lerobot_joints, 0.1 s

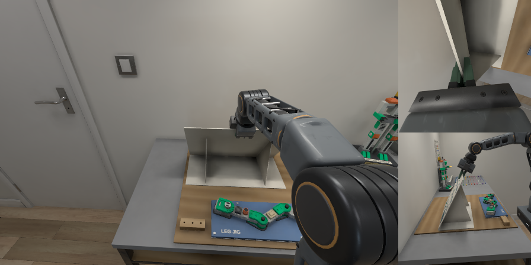R joints -8 11 91 -4 49 -82, 580 58 250, 50 1 -87, -87 -2 -50, 3. Torso joints 356. Base. Camera 28 173 622, 82 6 -57, 7 -100 0
{"j1.pos": -7.5, "j2.pos": 10.5, "j3.pos": 90.5, "j4.pos": -4.3, "j5.pos": 49.2, "j6.pos": -81.6, "grip.pos": 3, "t1.pos": 356.1, "forward.pos": 0.0, "left.pos": 0.0, "turn_left.pos": 0.0}

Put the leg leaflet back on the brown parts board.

{"j1.pos": -7.6, "j2.pos": 10.5, "j3.pos": 90.7, "j4.pos": -4.3, "j5.pos": 49.0, "j6.pos": -81.6, "grip.pos": 37, "t1.pos": 356.1, "forward.pos": 0.0, "left.pos": 0.0, "turn_left.pos": 0.0}
